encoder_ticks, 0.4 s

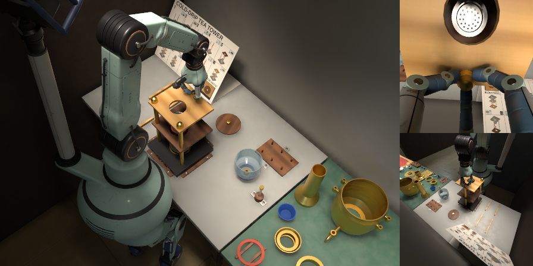R joints 15 0 129 3 44 -58, 318 -83 1032, 0 0 -100, 75 66 0, 20, tips 0 -18 146, 16 8 146, -16 9 145. Torso joints 290. Base. Camera -583 -529 2256, 51 24 -83, 43 -90 1
2214,2046,3518,2079,2552,1391,20,0,-18,146,16,8,146,-16,9,145,290,0,0,2048

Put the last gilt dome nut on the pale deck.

2213,2048,3519,2076,2549,1984,5,1,-3,139,-1,-4,135,-1,-1,137,290,0,0,2048
